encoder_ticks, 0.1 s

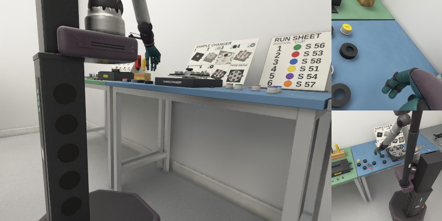R joints -39 27 -5 119 13 -2 -9, 441 275 911, 0 -1 -100, 86 52 0, 58, tips 14 10 124, 24 83 125, 7 83 126, -10 40 66, -22 40 59. Torso joints 680. Base. Camera -217 -698 861, 62 77 -17, 78 -62 3
1603,2353,1992,3402,2197,2020,1947,58,14,10,124,24,83,125,7,83,126,-10,40,66,-22,40,59,680,0,0,2048

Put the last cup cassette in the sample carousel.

1509,2419,1991,3339,2208,2015,1950,58,15,10,124,24,83,125,7,83,126,-10,40,66,-22,40,59,680,0,0,2048
